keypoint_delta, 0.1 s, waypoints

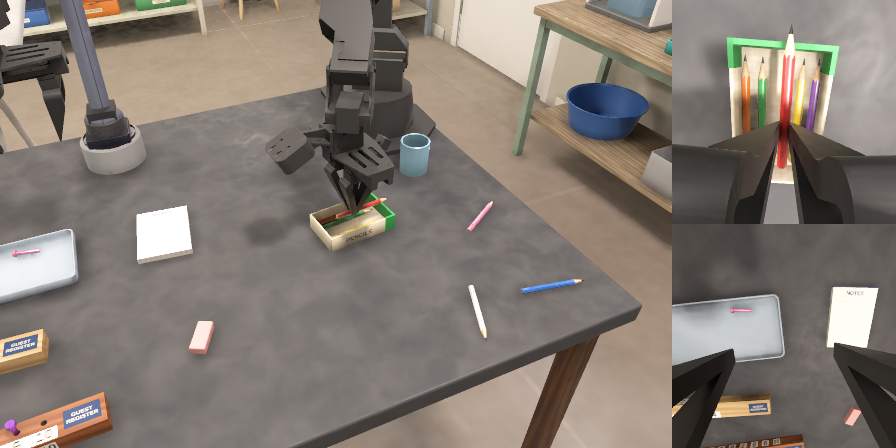R -381 330 577, 2 100 4, 94 -4 35, 66. L 12 470 614, 0 100 -1, 50 -1 -87, 6. Camera 513, -1 63 77, 100 2 0

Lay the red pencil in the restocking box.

R500501500500499500500500500 L494504496498500507503500497
